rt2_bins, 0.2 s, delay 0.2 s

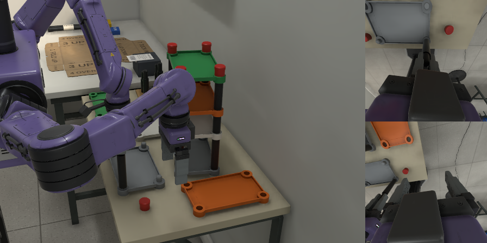R 400 -301 221, 0 0 -100, 0 -100 0, 94. L 310 -84 161, 0 0 -100, -19 -98 0, 17. Base. Camera 137 -1114 821, 29 83 -49, 95 -32 1

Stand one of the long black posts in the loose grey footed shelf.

0 128 128 128 128 128 128 0 128 129 128 128 128 128 255 128 128 128
